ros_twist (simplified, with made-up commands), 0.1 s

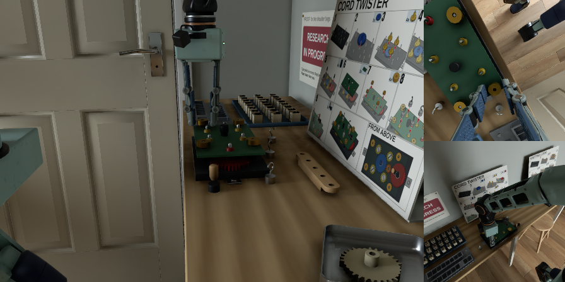R 439 191 66, -1 1 -100, -97 24 1, 34. Base. Camera 401 -610 261, 7 95 -30, 100 -8 -2

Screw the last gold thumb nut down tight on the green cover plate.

twist: {linear: {x: 0.000, y: 0.000, z: 0.000}, angular: {x: 0.00, y: 0.00, z: 2.10}}
gripper: {position: 0.034}
cmd_vel: {linear: {x: 0.000, y: 0.000}, angular: {z: 0.00}}
